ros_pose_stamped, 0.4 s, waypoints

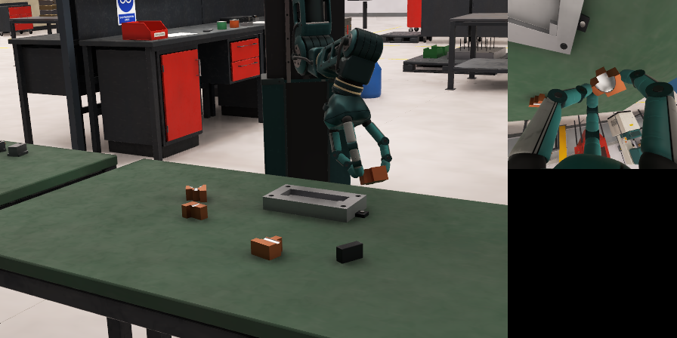R 423 70 118, 44 15 -89, 55 73 40, 32, tips 0 -9 153, 47 27 154, -8 4 153. Base. Camera 1777 -117 497, -96 -1 -26, 0 100 -4
pose: {position: {x: 0.4230, y: 0.0702, z: 0.1182}, orientation: {x: 0.332, y: 0.912, z: 0.151, w: 0.184}}
gripper: {position: 0.0317}
thumb: {thumb_x: 0.0000, thumb_y: -0.0089, thumb_z: 0.1531}
index: {index_x: 0.0473, index_y: 0.0273, index_z: 0.1539}
middle: {middle_x: -0.0078, middle_y: 0.0045, middle_z: 0.1534}
base: {forward: 0.0000, left: 0.0000, turn_left: 0.000}

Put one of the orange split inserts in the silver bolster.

pose: {position: {x: 0.3787, y: 0.0186, z: 0.1049}, orientation: {x: 0.108, y: 0.990, z: 0.040, w: 0.085}}
gripper: {position: 0.0168}
thumb: {thumb_x: 0.0000, thumb_y: -0.0042, thumb_z: 0.1509}
index: {index_x: 0.0282, index_y: 0.0158, index_z: 0.1516}
middle: {middle_x: 0.0000, middle_y: -0.0001, middle_z: 0.1489}
base: {forward: -0.0002, left: 0.0000, turn_left: -0.001}
